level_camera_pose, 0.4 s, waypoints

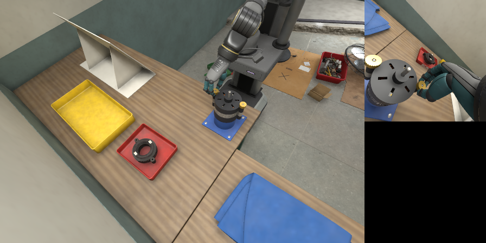R 65 472 418, 0 100 0, -83 0 -56, 11, tips 10 26 104, 20 50 106, 6 48 104. Base. Camera 1420, -8 84 53, 100 10 0
R516618354500600500417500444011t500500500i500500500m500500500 B500500500

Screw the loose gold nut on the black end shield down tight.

R517618354500600499409500458000t510525490i497486495m499490495
